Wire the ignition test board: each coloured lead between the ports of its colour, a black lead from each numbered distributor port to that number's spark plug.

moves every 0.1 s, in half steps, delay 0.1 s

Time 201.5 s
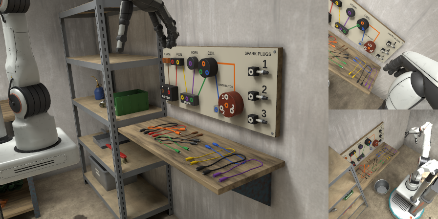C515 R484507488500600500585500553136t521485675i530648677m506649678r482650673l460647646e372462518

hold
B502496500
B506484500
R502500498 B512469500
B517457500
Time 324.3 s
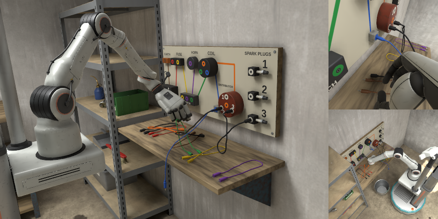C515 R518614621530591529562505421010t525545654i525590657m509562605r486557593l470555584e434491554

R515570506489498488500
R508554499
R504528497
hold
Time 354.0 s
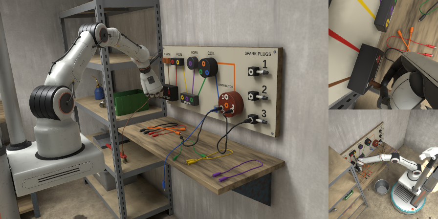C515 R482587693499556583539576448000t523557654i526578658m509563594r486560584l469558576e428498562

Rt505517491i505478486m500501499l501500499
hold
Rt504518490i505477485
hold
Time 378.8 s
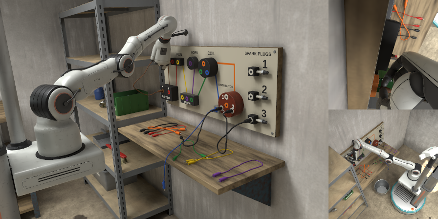C515 R493540699482527595486594470000t523554654i526579658m509564589r485561579l468560572e450531568

R501496490t504519490i505478487
R499498492t501507497i501492496e493468495
Rt500499500i500501500e492470497
Rt500498500
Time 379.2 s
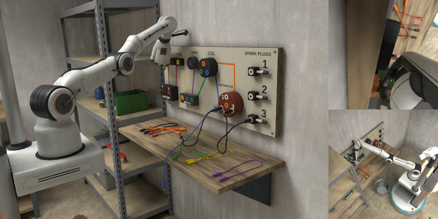C515 R493540700482527595486594470000t522554654i526580658m509564589r485561579l468560572e450529567

Rt501497500i500501500
R491498493t500496500i500501499
R491498495503500496500t500494500i499506499m500499503r500499502l500499502e484434486
R491498495505498493500t501494500i500507498m500499508l501497506e473400474
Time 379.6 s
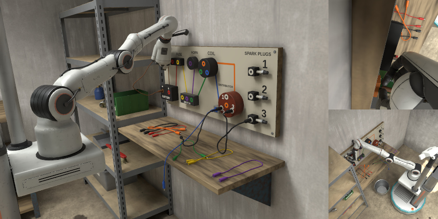C515 R494540700482527595487595471002t523551654i525584658m509564589r485561579l468560573e450526567

R486500486505500491500i500505498m500498512r500497509l501498505e470400468
R487506480505502491500t501498500m500498510r500498506l501497507e475430474
R488506484505502493500t501500500i500499499m500500508l500500504e482464485
R491504489503500492500i500498500m500501505r501498505l501500502e489484494
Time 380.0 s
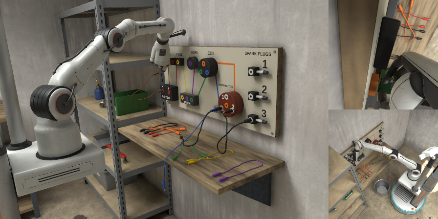C515 R492541699484524596493597475008t524546654i525590656m509561601r485558587l469556580e443504559

R491502491503500490500m500501503l501500502e488486496
R487506490508498483500l501500502
R482510487513498476500i500499500m500500501r500501502l500500502
R478510487516498474500r499501502l500500502
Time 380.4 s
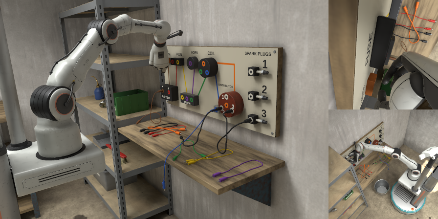C515 R490542699485520597503598481008t525546654i525588656m509562605r486556591l469557582e439495554

R480508487515500476500
R487506488508500485500l501499501
R495502491503500494500l501499501
hold
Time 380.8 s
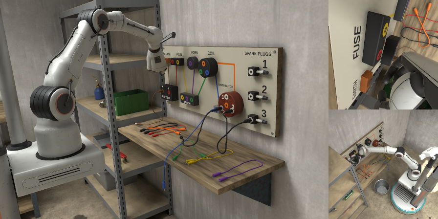C515 R487543697486513598518598489007t525546654i525588656m509562605r486557593l469556584e432486548

hold
hold
hold
hold
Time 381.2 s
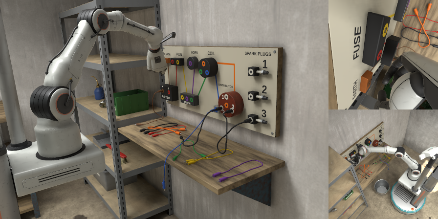C515 R487543697487513598517598489007t525546654i525588656m509562605r486557593l470556585e432485547

Rt500504500i500495500
hold
Rt500504500
Rt500503500i501495500
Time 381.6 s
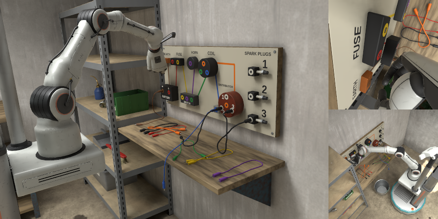C515 R487543697487513598517598489002t525550654i525584657m509562605r486557593l470556585e432485547

Ri501495500
Rt500503500i501495500
Rt500503500i500495500
Rt500504500i500495500
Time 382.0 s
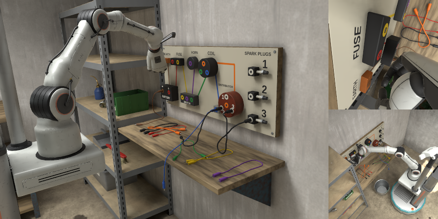C515 R487543697486513598517598489000t525552654i526579657m509562605r486557593l470556585e432485547

Rt500504500
Rt500504500
Rt500504500i500498500
Rt500501499i501497499
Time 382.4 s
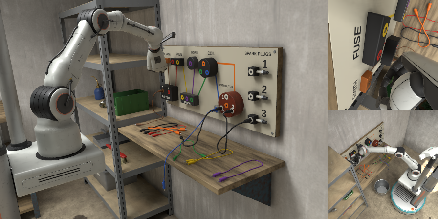C515 R487543697487513598517598489000t525557655i526576657m509562605r486557593l470556585e432485547

Rt500504498i501494497m500499495r500500496l501500496
Rt500501499i501496498
Rt500502499r500500496
Rm500500496r500501496l500501497
Rl500501497
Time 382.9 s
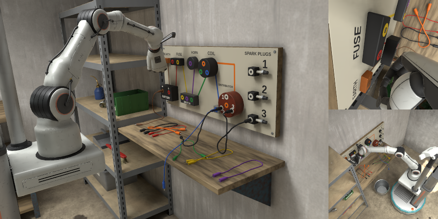C515 R487543697486513598517598489000t524557655i527574657m509561601r486556590l470556581e432485547

Rt500502499i500498499m500501497
Rt500501499r500502499
R498496498
R498490498
R498486498
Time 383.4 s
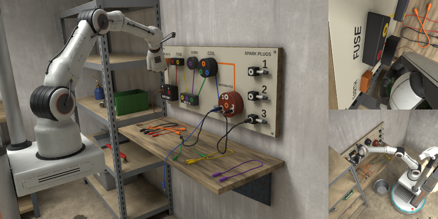C515 R487543697487513598517598489000t524556654i527574657m509562597r486558586l470557578e432485548

R500484498
R502488500i500499499
R502494500
R502498498
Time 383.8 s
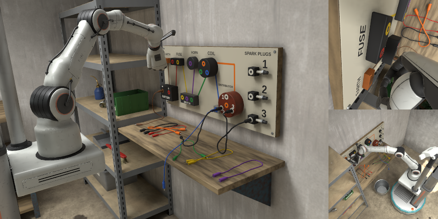C515 R488541698486513598517598489000t524556654i527574657m509562597r486558586l470557578e432486548

R502500498
R504500499
R504500499
R504498499
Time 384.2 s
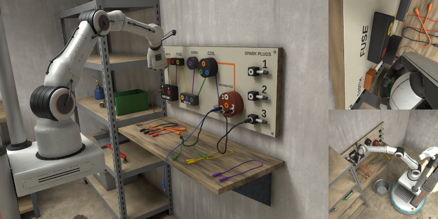C515 R488541698486513598517598489000t524556654i527574657m510562597r486558586l470557578e433486548

R502498498
R502498498
R502498498
R503498496
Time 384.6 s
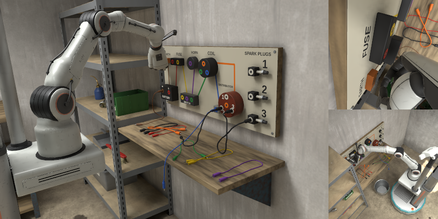C515 R489541699486513598517598489000t524556654i527574657m510562597r486558586l470557578e433487549

hold
hold
hold
R494498481t500500499i500500499
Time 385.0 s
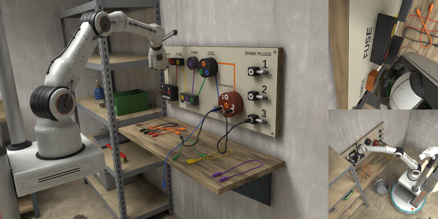C515 R490541699486513598517598489000t524556654i527574657m510562597r486558586l470557578e434488549

R489500464500500498500t500495500i499506500m499500503r500500503l500500502
R481504449501496496500t500490501i499513500l501498504
R473512448501490492500t500489501i498514501m500500503l501498504
R468522453502484486500i499510500m500500503r500500503l501498504
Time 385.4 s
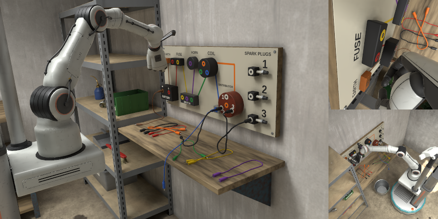C515 R487541692485513598520598490001t524550655i526583656m509562600r486558589l470556581e431483544

R465528463501478480500i499504500m500500503r500500503l500500503
R466530471501476478500m500500503
R467530477501476478500m500500503r500499502
R465530477501476478500m500500503
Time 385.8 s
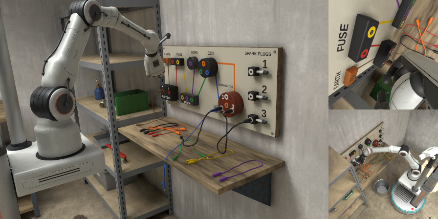C515 R479548684472515595535593496010t524544655i525590657m509562603r486558592l470555584e428478539

R465530477503476478500r500499502
R465530477503476478500t500501500
R464532479501476478500
R462532479501476478500
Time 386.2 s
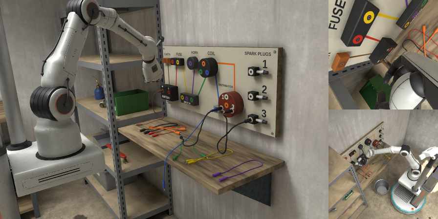C515 R471555680458519589550586505010t524544655i525590657m509561605r486557594l470555585e426476537

R463530477503476478500
R463530477503476478500
R464530479501474478500
R462530479501474478500
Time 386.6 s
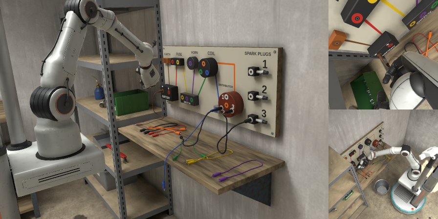C515 R463562675446526580562576517009t524545655i525590657m509561605r486557594l470555585e425475535

R462530479503476478500
R461532477503476478500
R459532478503474476500
R460532479503474476500
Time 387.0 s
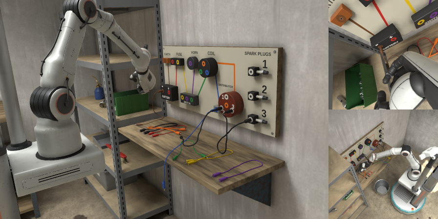C515 R454570671437535570570565530009t524545655i525590657m509561605r486557594l470555585e424475535

R460534479501474476500
R464536481501472476500
R470534486503472476500
R479540491503472476500
